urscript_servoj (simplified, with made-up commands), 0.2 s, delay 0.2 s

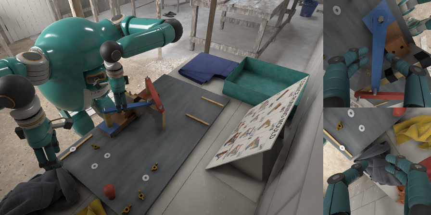R joints 104 106 -60 113 -70 98 -109, 421 -390 198, -1 0 -100, 82 -58 0, 34, tips 0 -27 145, 12 25 146, -12 24 146. L joints 125 30 -71 106 -80 91 -115, 368 -82 141, 1 -2 -100, -78 63 -2, 34, tips 0 26 145, 12 -25 147, -12 -25 146. Torso joints 376. Base. Camera 871 -473 686, -45 59 -67, 81 59 -2
right: servoj([1.8112, 1.8479, -1.0539, 1.9690, -1.2275, 1.7087, -1.9065])
right: rq_move(186)
right: set_thumb([0.000, -0.027, 0.145])
right: set_index([0.012, 0.025, 0.146])
right: set_middle([-0.012, 0.024, 0.146])
left: servoj([2.1808, 0.5209, -1.2435, 1.8419, -1.4001, 1.5957, -2.0101])
left: rq_move(186)
left: set_thumb([0.000, 0.026, 0.145])
left: set_index([0.012, -0.025, 0.147])
left: set_middle([-0.012, -0.025, 0.146])
set_torso([0.376])
set_base([0.000, 0.000, 0.0000])

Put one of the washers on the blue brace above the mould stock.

right: set_middle([-0.012, 0.025, 0.146])
left: servoj([2.1906, 0.5231, -1.2336, 1.8367, -1.3883, 1.6054, -2.0123])
left: rq_move(170)
left: set_thumb([0.000, 0.035, 0.148])
left: set_index([0.012, -0.033, 0.149])
left: set_middle([-0.012, -0.033, 0.149])
